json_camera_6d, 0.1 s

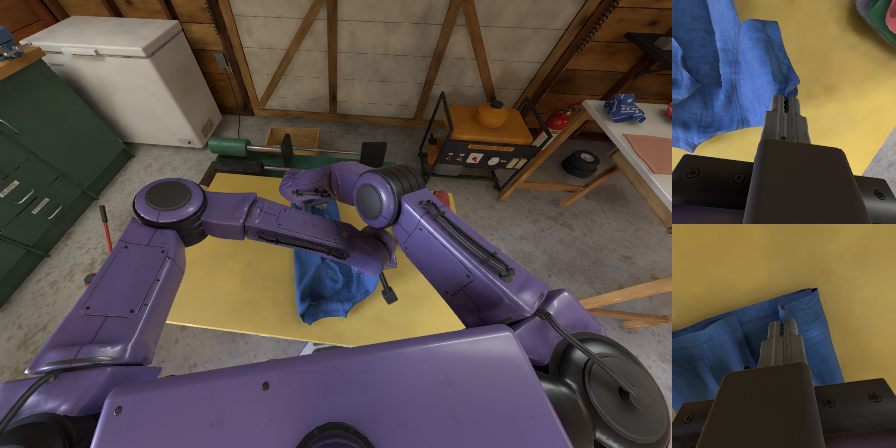R -50 -72 820, 30 16 94, 94 -19 -27, 2. L 113 115 618, 22 32 92, 97 -21 -16, 3. Base. Head -8 58. Camera 683, 0 -53 -85
{"right": {"position": [-0.050, -0.072, 0.820], "rotation": [-0.130, -0.969, 0.212, 0.944, -0.186, -0.273], "gripper": 0.002}, "left": {"position": [0.113, 0.115, 0.618], "rotation": [-0.140, -0.926, 0.350, 0.965, -0.206, -0.160], "gripper": 0.003}, "base": [0.000, 0.000, 0.000], "head": [-0.138, 1.010]}

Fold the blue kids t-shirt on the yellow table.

{"right": {"position": [-0.050, -0.072, 0.820], "rotation": [-0.129, -0.969, 0.212, 0.944, -0.186, -0.273], "gripper": 0.005}, "left": {"position": [0.089, 0.112, 0.599], "rotation": [-0.139, -0.926, 0.351, 0.942, -0.233, -0.242], "gripper": 0.005}, "base": [0.000, 0.000, 0.000], "head": [-0.139, 1.010]}
